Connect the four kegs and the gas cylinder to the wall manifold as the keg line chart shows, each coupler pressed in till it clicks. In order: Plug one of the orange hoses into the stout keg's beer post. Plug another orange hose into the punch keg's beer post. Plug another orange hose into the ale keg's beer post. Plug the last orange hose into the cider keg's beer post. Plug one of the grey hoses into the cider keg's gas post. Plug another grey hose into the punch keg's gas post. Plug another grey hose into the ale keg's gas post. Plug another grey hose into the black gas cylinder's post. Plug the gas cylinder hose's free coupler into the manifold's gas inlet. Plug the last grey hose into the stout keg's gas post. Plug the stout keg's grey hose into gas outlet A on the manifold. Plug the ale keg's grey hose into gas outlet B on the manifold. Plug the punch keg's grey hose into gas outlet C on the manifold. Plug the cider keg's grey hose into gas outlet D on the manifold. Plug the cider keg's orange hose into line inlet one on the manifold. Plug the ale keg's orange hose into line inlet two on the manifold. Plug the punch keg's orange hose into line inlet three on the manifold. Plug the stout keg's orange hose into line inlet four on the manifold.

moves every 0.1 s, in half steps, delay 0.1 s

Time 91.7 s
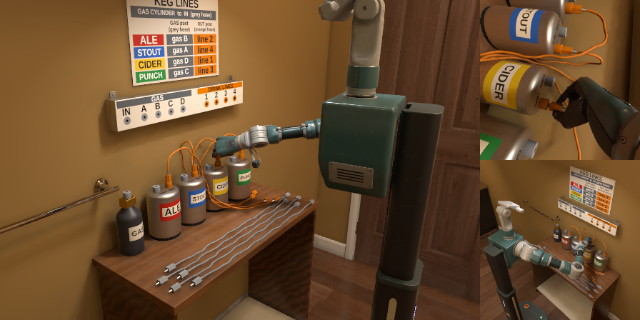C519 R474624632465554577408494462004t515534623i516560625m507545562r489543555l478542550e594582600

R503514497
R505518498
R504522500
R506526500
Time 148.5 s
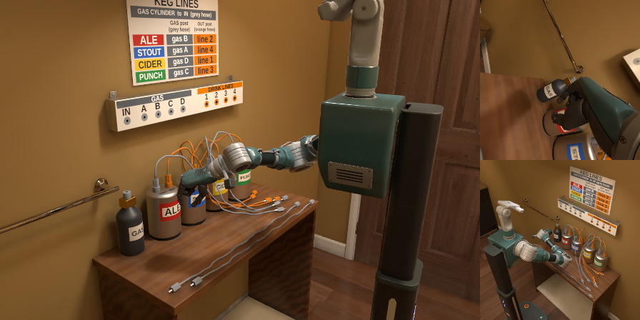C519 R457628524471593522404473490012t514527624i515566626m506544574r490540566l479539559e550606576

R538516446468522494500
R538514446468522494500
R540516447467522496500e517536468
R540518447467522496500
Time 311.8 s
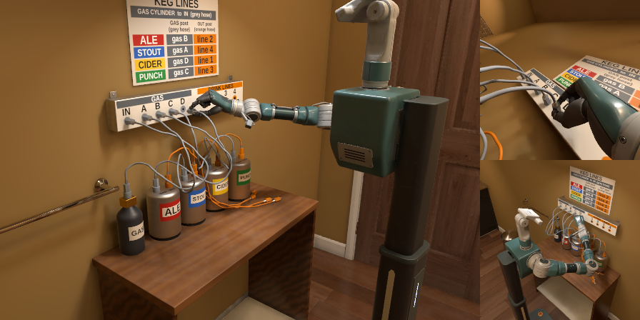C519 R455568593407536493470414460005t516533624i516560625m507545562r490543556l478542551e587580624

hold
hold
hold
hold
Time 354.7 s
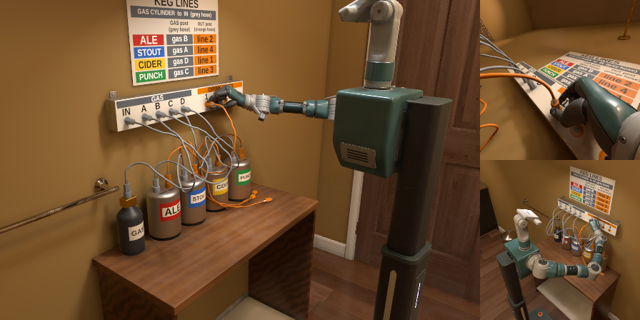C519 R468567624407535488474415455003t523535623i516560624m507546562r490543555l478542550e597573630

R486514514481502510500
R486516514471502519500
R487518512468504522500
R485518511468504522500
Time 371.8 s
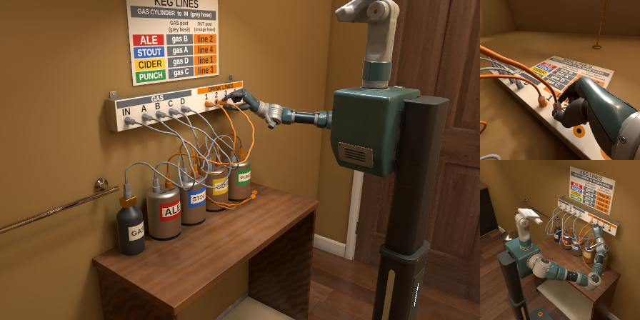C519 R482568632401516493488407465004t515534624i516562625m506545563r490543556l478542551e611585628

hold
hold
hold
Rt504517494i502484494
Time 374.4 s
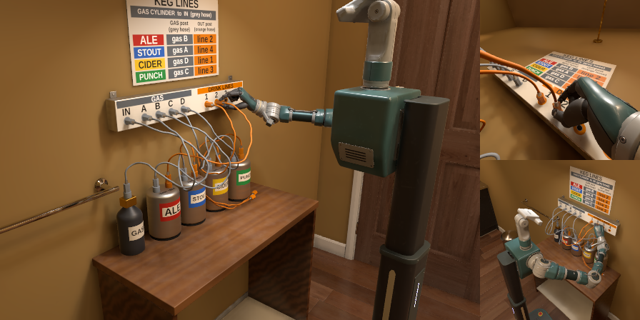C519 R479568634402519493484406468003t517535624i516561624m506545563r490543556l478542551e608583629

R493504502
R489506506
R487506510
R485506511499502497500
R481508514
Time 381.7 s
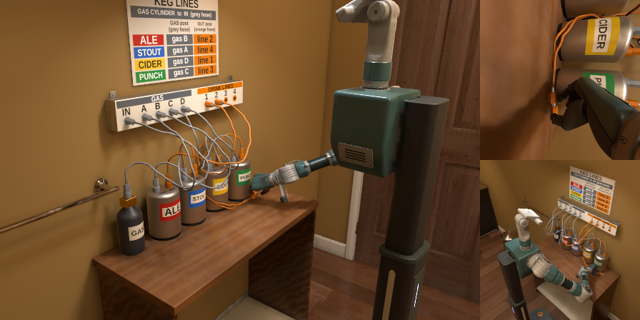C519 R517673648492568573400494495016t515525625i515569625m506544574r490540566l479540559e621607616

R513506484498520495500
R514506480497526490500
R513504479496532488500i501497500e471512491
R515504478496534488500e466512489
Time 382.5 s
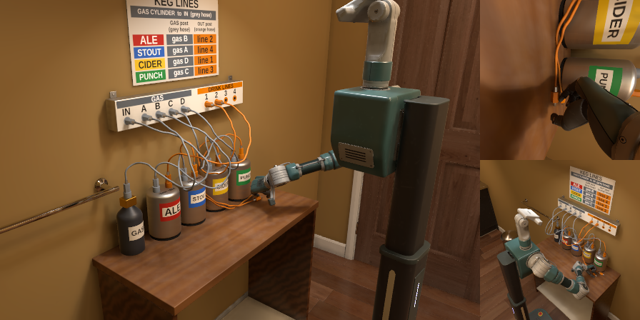C519 R523673641529570566406506534017t515525625i514571626m506544574r490540566l479540559e612612611

R497486486497536486500
R484478485496532488500i501496499
R470478477497524490500i500499499
R465486469498516493500i499502500
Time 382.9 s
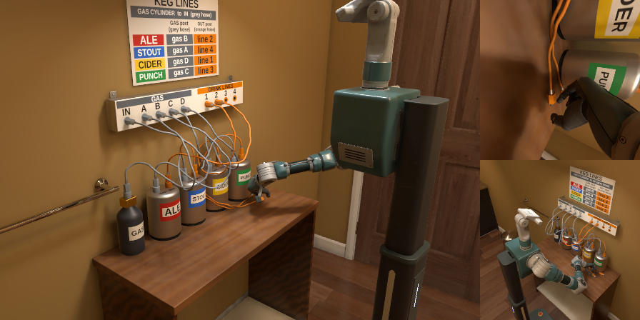C519 R522671638549568554418515555014t515525625i516565625m506544574r490540566l479540559e602614607

R468492468500512496500
R475494475i499503501
R486496486501504498500i500502500
R496498494i500501500
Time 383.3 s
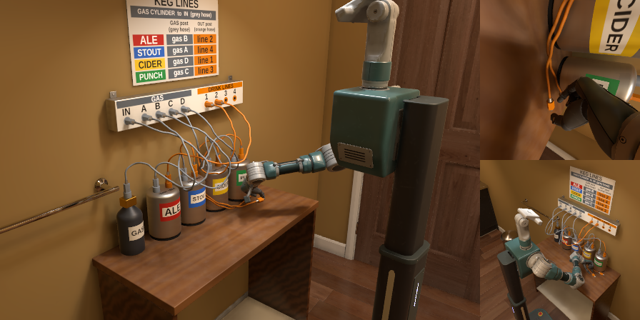C519 R517669633554567550422518560016t515525625i515568626m506544574r490540566l479540559e591615603

hold
hold
R502504505
R507508516
R509518525
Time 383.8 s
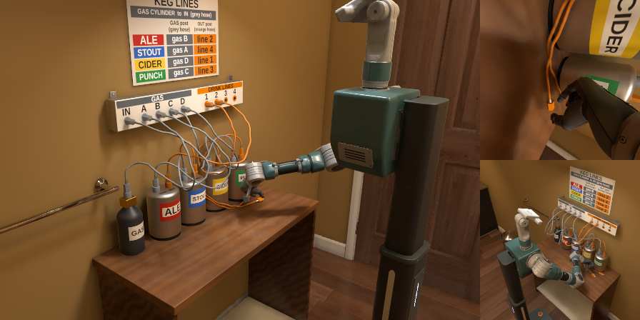C519 R516669633555567550423518561016t515525625i515568626m506544574r490540566l479540559e590615602

R511526526e503496508
R509530516
R505528504
R504524495
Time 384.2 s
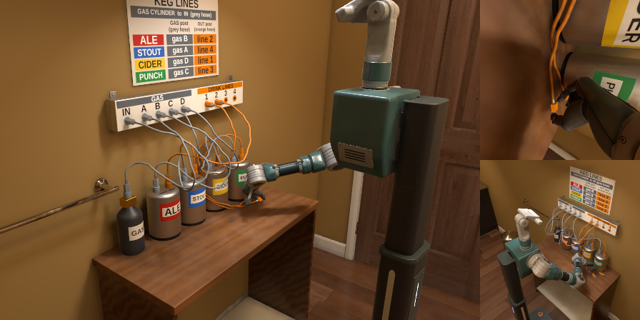C519 R519674638555567550423518561016t515525625i515568626m506544574r490540566l479540559e591614603

R502514494
R504510495
hold
hold
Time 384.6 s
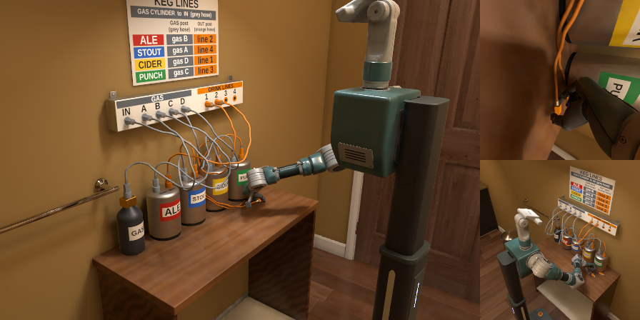C519 R519677638554567551423517561015t515525625i515568625m506544574r490540566l479540559e591615602

Rt500506500i501495500
hold
Ri501495500
Rt500505500i501494500
Rt500505500i501493500
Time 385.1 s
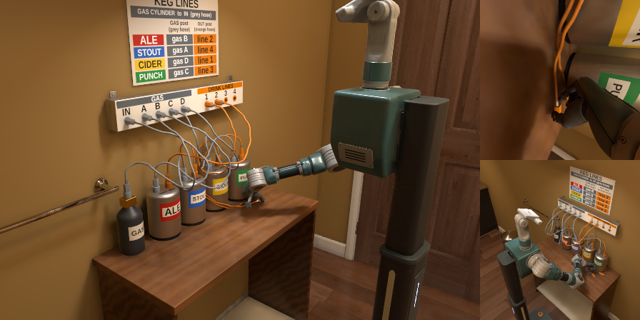C519 R518677638554567551422516561009t516531625i515566626m506544574r490540566l479540559e591615602

Ri501492500
Rt500508498i502489497
Rt502523490i505473489m500500497r500500497l500500498
Rt504537481i508461479
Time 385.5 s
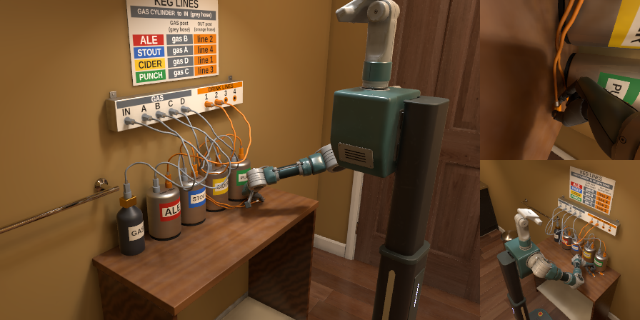C519 R518677638554567551422516561006t515533625i515565627m506544574r490540566l479540559e591615602

Rt506540477i509460476m500500497r500500497l500500497
Rt506540478i509460477m500500497r500500497
Rm500500497r500500497l501501498
R504506495m500500497r500500497l501501498
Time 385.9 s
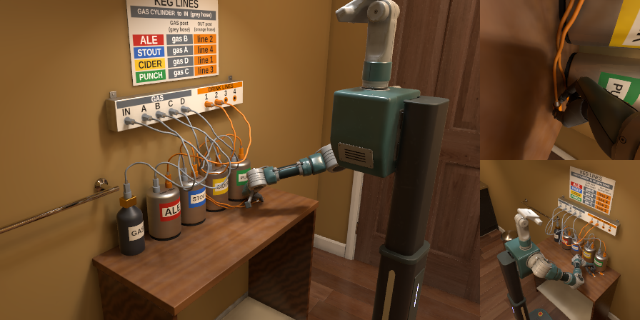C519 R518677638554567551422517561003t515535624i515562625m506544571r490540563l479540556e591615602

R504504495m500500497r500500497l501501498
R504494495
R503482493m500500497r500501497l500500498
R500466494499498502500t505537480i508462479m500500497
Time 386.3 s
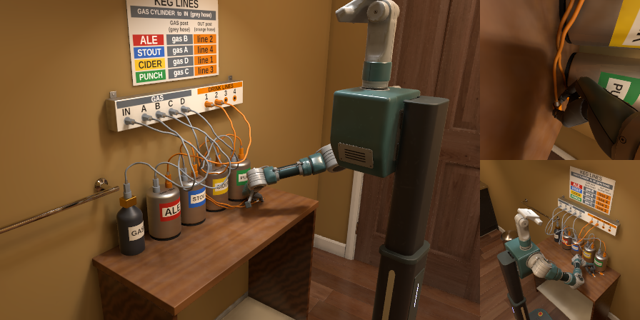C519 R519677638555567550423518561003t516535624i515562625m507544567r490540559l479541554e591615602

R498454493498496506500t503530486i506469485m500500497r500501497l500500498
R501448492498490510500t502522491i505476490m500500497l500501498
R501448492497484514500t501519493i503480493r499501498
R504450491495478517500i498479492m500501498
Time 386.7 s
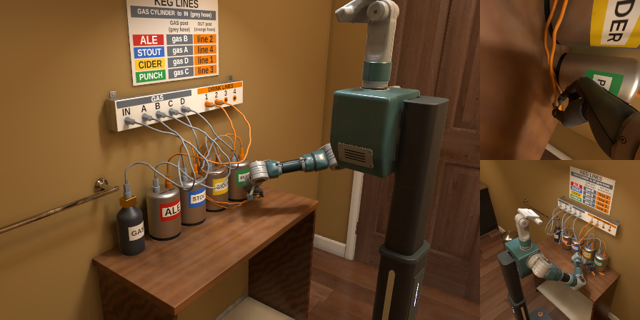C519 R518669637550570551420515558003t516535624i520562626m507544563r491541556l479541551e595614606

R506452491496476522500t507518493i493479491m500501500r499502500
R508452490495474524500i501479492e571480532
R508450490494472526500t506522492i504478492e573476533
R508446490494472526500t503527489i505475490e572472531
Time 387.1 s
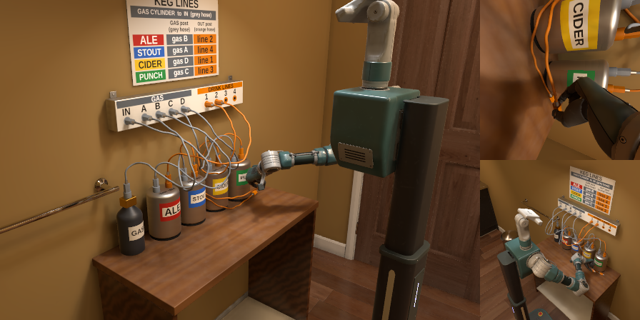C519 R519659635530577556410504543004t517534624i515562625m507545562r490543556l478542550e608611612

R508444490494472526500t502530486i506471487
R509438488494472526500t502534484i507467484
R509434488494472526500t503537481i508464481
R509430488494472526500t503540477i509461477
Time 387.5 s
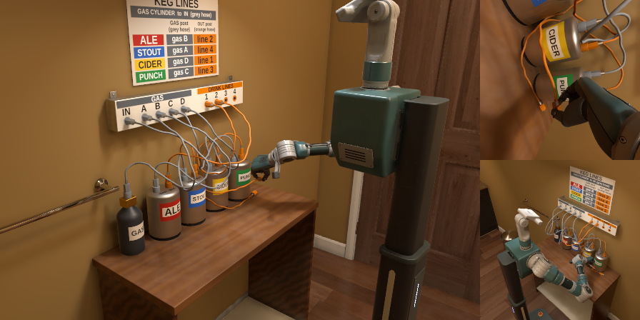C519 R519647634504583556404488524003t519535624i515561625m507545562r490543556l478542550e623605617

R509426488496472526500t502537481i508464481
R509424488496472526500t503539478i509460477
R509422488496472526500t502536481i508463480
R506420490496472526500t503539478i509460477
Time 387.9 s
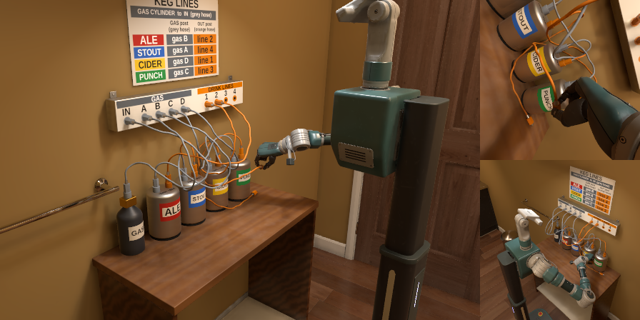C519 R520633632478583551404471505003t519535624i515562625m507545562r490543556l478542550e636598621

R504420491496474526500t502539478
R501418492495474528500
R500418494493474528500
R500416494493476528500t501535481i508463480
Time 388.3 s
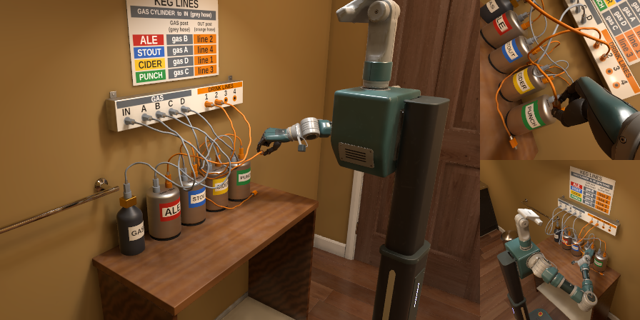C519 R521616630453577543412453489003t518536624i515562626m507545562r490543556l478542550e646588622

R498416495495476528500t502539478i509460476
R496420494495476528500t502536481i508462479
R495422496493476529500t500530486i506468485
R495422496493476529500t500529486i506469485
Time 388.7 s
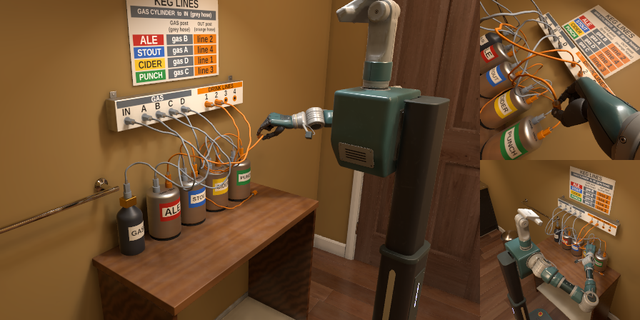C519 R519599629433568530426437477003t518536624i515562625m507545562r490543556l478542550e652579624

R493424495493478529500t500530486i506468485
R489426500492478531500t502534482i507464481
R481434505490478530500t504538479i508461478
R471444514488478530500t505540478i508460477e464504514
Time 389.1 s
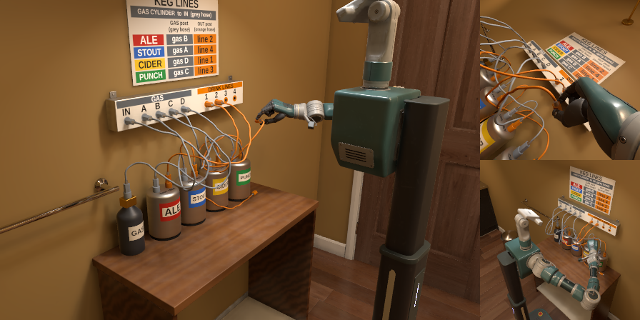C519 R517582628416553514446421470003t515535624i516562626m507545562r490543556l478542550e652572625

R460454519486480531500e449522514
R451466526484482528500t505536481i507463480
R444470532484486528500t506539478i508460476
R444480534486488525500t506536481i507463480
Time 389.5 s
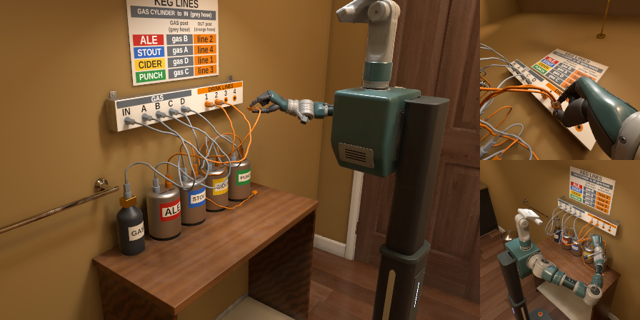C519 R510572632406534497468410472003t514535624i516562626m507545562r490543556l478542550e642574629

R446486534490492520500t508539478i508460477
R451490532493494512500
R460494525497498507500
R471498519499500504500
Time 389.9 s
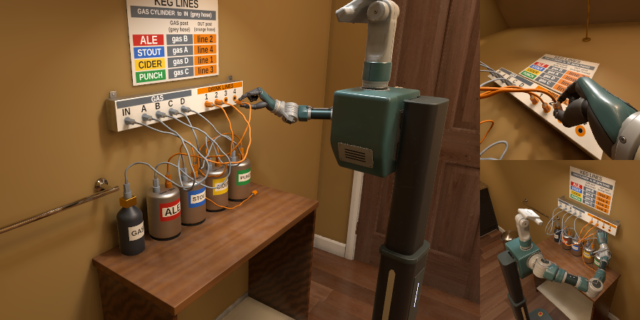C519 R498568639403520488483404478003t513535624i516561625m507545562r490543556l478542550e626578631

R480498512
R490498504t509537481i508463480
Rt508533483i507466483
Rt507526489i505473489m500500499r500501499l500501499
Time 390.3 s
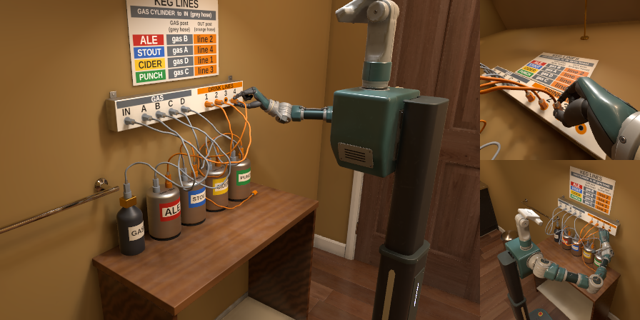C519 R493568643403519488484404479003t514535624i516561625m507545562r490543556l478542550e620579631

Rt504520493i503481493
Rr500500499
Rl500499501
R500498496
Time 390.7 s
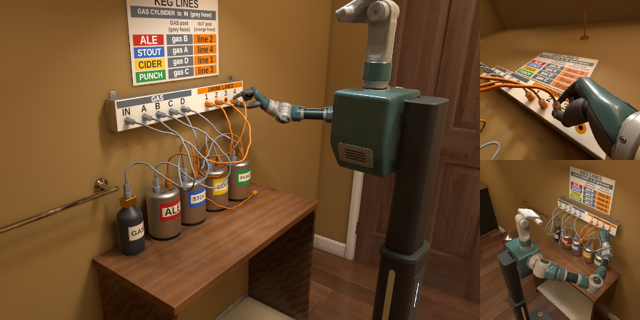C519 R493568643403519488484404479004t516534624i515561625m507545562r490544555l478543550e620579631

hold
hold
hold
R496498500503498503500
R490498503504496506500
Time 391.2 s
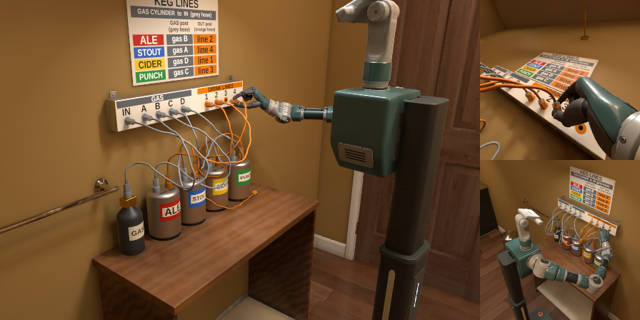C519 R493568643402519488484404478004t516534625i515561625m507545562r490543555l478542550e620579631

R485498505505496509500
R488498504505496509500
R493498502504498506500
Rt504525490i504477491m500500501r500500501
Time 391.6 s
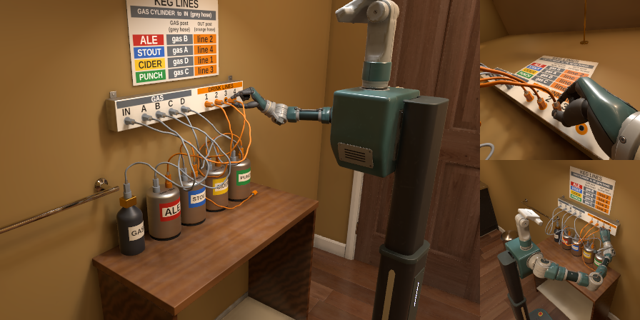C519 R491568644402513485491404475004t516534625i515561625m507545562r490543555l478542550e615580631

Rt503521492i503481493
hold
hold
R500498496
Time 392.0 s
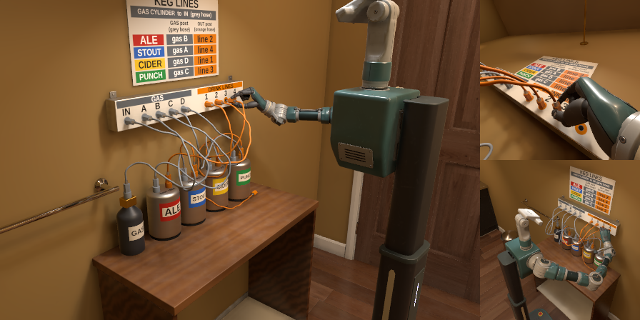C519 R491568645402513486491404474004t516534624i515561625m507545562r490543556l478542551e615580630

hold
hold
hold
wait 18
R498500499502496501500
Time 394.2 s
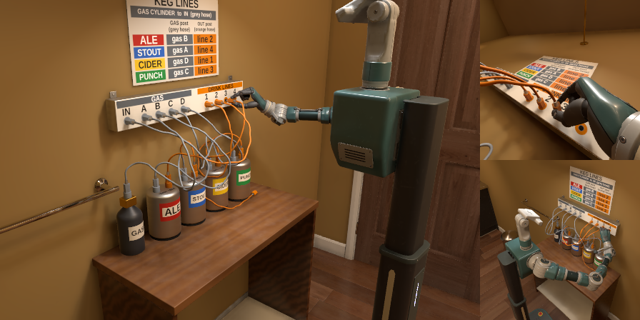C519 R491568644402513486491404474004t516534624i515561625m507545562r490543556l478542551e615580630

R496502500502494501500
R492502503
R490500503t503523490i504479492
R492498503t502521492i503481494
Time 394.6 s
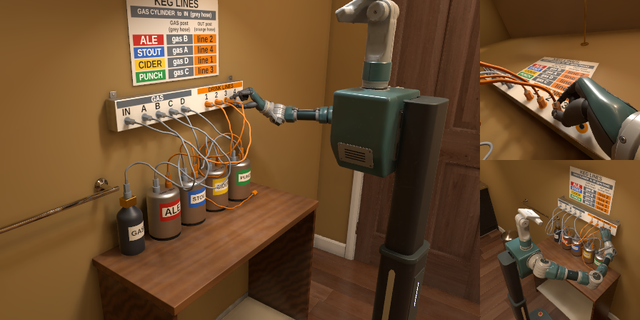C519 R490568645402513483492404473004t516534624i515561625m507545562r490543556l478542551e612579630

R492500503i503481493
R491502505t502523491i503479492
R490502504t503526489i505474489
Rt503530486i506471487
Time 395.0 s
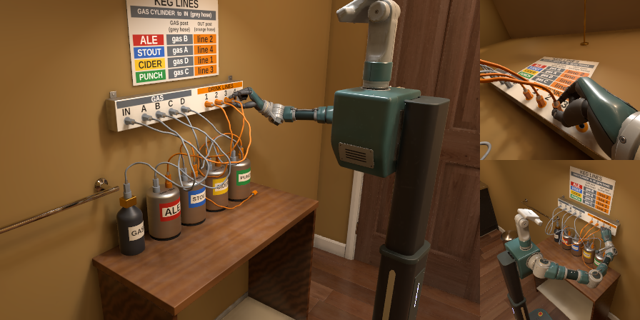C519 R489568646402513483492404473004t517535624i515562626m507545562r490543556l478542551e610579630

Rt504534483i507467484
Rt504537481i507464481
Rt505540477i509461477
R496502500
R492502503
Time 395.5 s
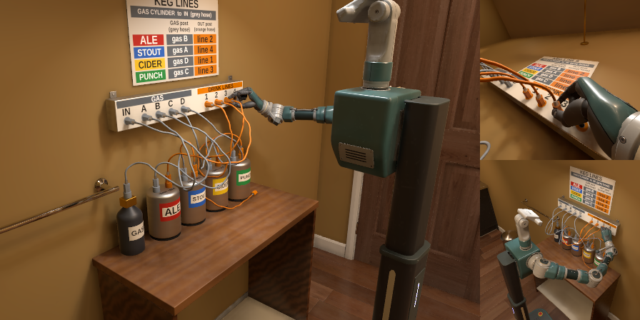C519 R488568647402513483492404473003t517535624i516562626m507545562r490543556l478542551e609579630

R489504506t505539478
R487504510
R484506513t503537479i509459477
R481508514
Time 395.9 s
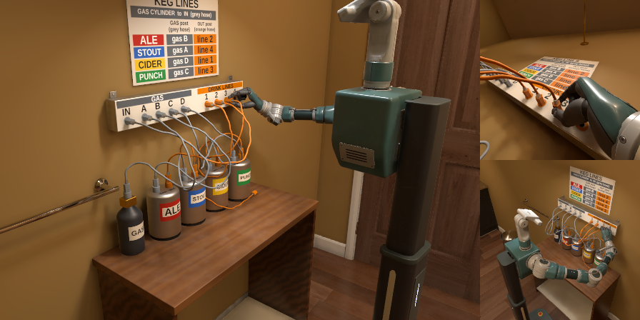C519 R488568647402512482493404473002t519537623i515563625m507545562r490543556l478542551e607579630

R479510515
hold
hold
hold
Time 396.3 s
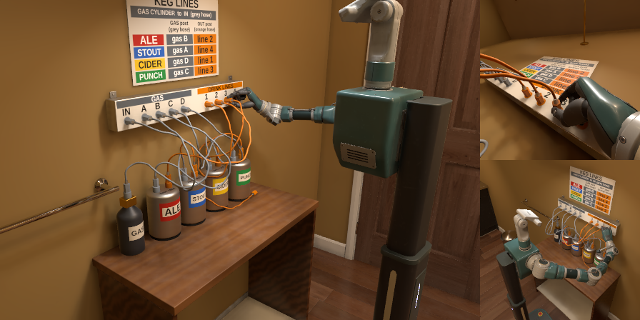C519 R487568648402512482493404473002t520537623i515563625m507545562r490543556l478542551e605579630

hold
R489506506t500520492i504477491
R490504504t500501500i500499500
R493504502t500499500i500501500
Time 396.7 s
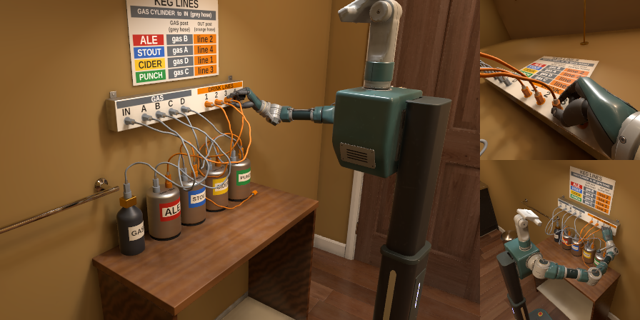C519 R487568648402512482493404473002t520537623i516563626m507545562r490543556l478542551e605579630

R496500499t499499500i499501500
R505496493t499498500i500501500
R513494490t500497500i500501500
R518494492t500496499i500503499
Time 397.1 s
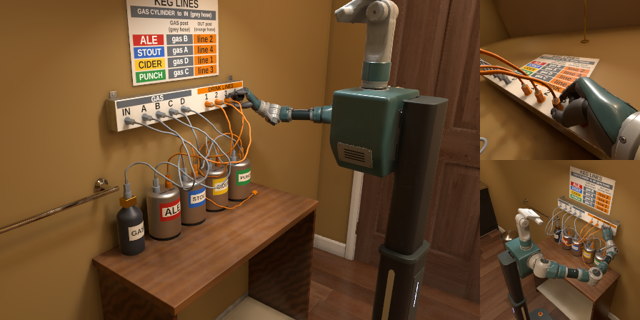C519 R486569649402513483492404473006t520535623i515567626m507545562r490543556l478542551e606579630

R524494494t500498499i500502499
R535494494503498499500t498496501i500499500m500499504r500498503l501499503
R547494491503496497500t497496501m500498507r500499503
R559494480509494495500t496496501m500498507r500498506l501498506
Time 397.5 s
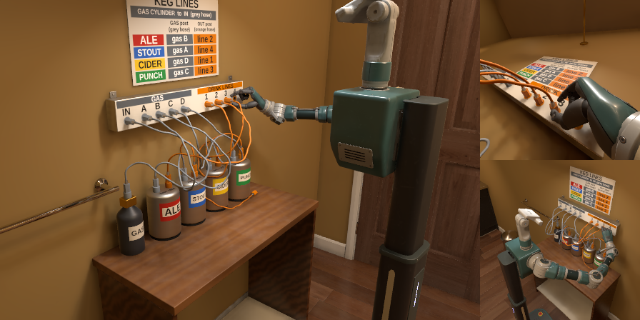C519 R492568648402514483491404472011t519530623i515568626m507544565r490542558l478541552e611579631

R569496467512492492500m499500506r500499504l500499504e571474506
R573498451520490488500t498499501m499500505l500500503e578464505
R574500439523490485500m500500502r500500502l500500502
R574502433527490485500m500500502r500500502
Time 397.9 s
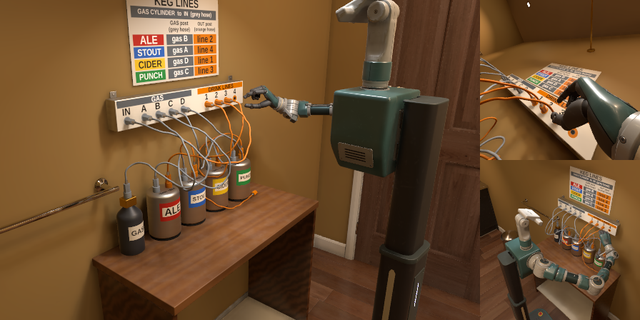C519 R506568641405522480487408462012t516527624i515567626m506543573r490541562l478540557e626574632

R572506432530490484500r500500502
R569516441530492479500r500500502l501500501
R564528452529496477500l501500501
R558544467527502474500
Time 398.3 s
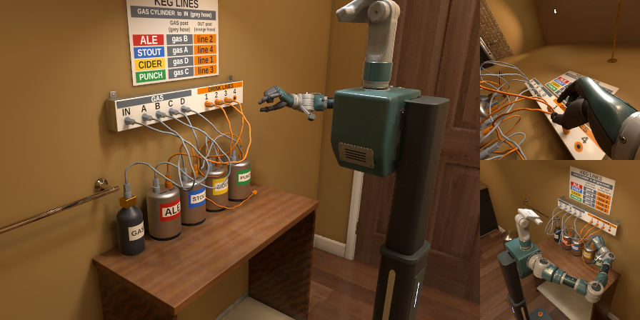C519 R521571629409538481478420444012t516528625i515567626m506543574r490541565l478539559e643566630

R553558480526504474500r500499501
R548572493523508470500
R542580502521510469500
R538586508518512471500
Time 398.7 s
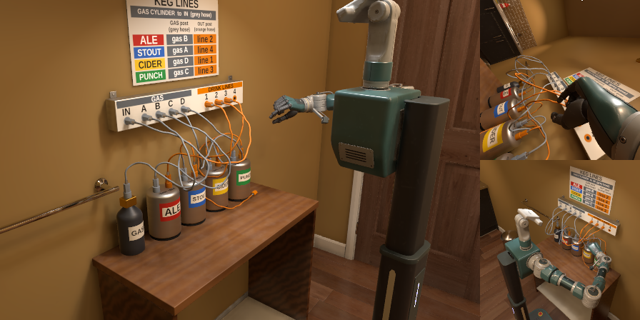C519 R532585627418557493461437433012t516528625i515567626m506543574r490540566l479539559e655561626

R530588512517514472500
R519588516514514475500
R509588521511516478500
R498588527507516481500
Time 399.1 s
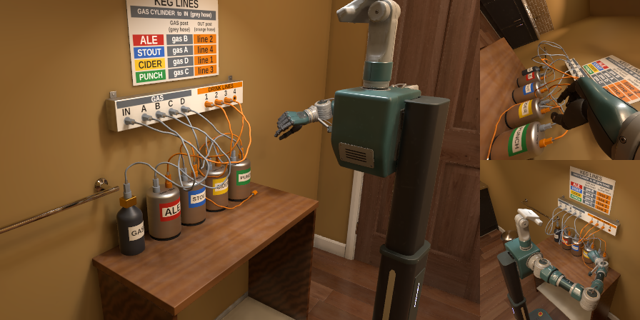C519 R538603630430571508445453431012t516528625i515567626m506543574r490540566l479539559e659560624

R487588532507518483500e471508514
R480588533506520485500
R479588537505522487500
R480592535504522489500
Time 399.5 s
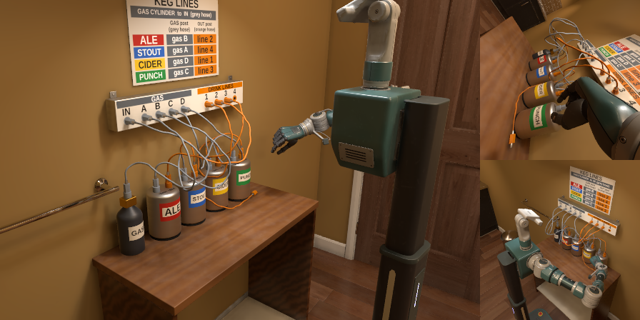C519 R535622638440578519431463438012t516528625i515567626m506543574r490540566l479539559e654563626

R479588537504524491500
R478588534501524492500
R477588536501526492500
R478588534501526492500
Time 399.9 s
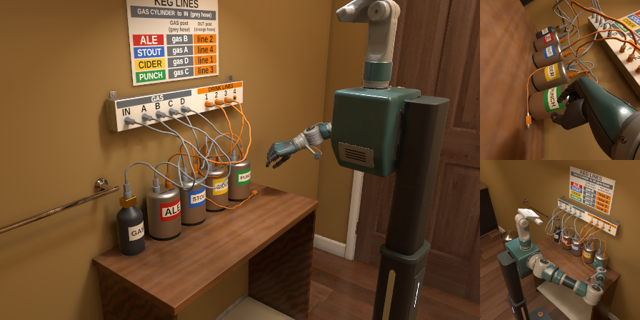C519 R531642647450581529420468450012t516528625i515567626m506543574r490540566l479539559e645570629

R475586535500528494500
R475582531500524496500
R474574526500520496500
R477558521501514498500
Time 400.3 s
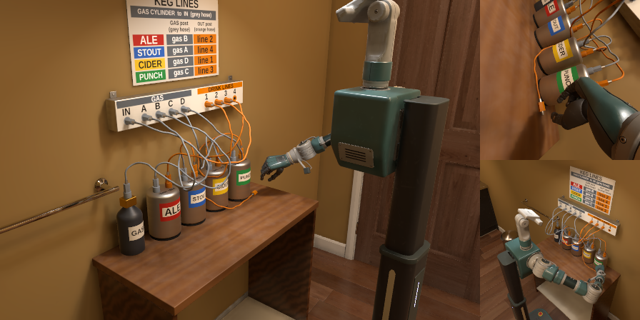C519 R526660654459584536411472465012t516528625i515567626m506543574r490540566l479539559e636581628

R479544515501510498500
R486530509
R491514505
R498506499
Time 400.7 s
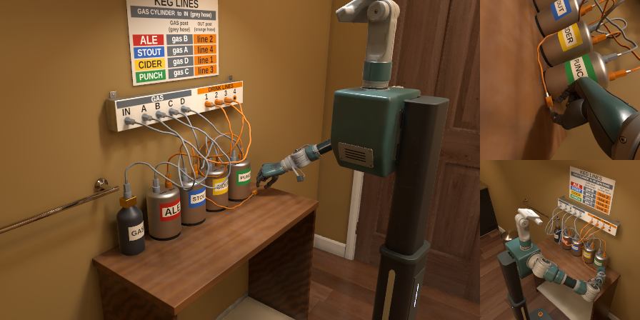C519 R523669658463584538408473470012t516528625i515567626m506543574r490540566l479539559e629589626

hold
R499498497
hold
R499498497500502500500
hold
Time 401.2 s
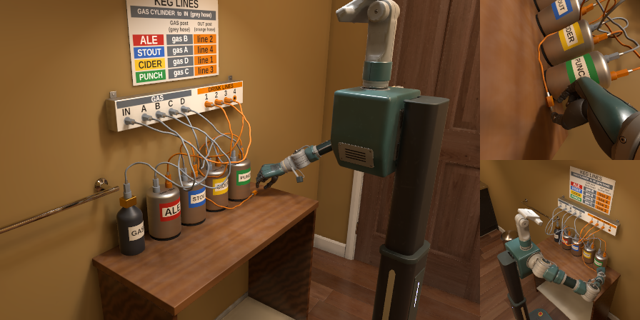C519 R522669658463584539408473470012t516528625i515567626m506543574r490540566l479539559e628590626

R497502501500500500500
R491506505500498500500
R483514510500496500500
R475520514500496500500
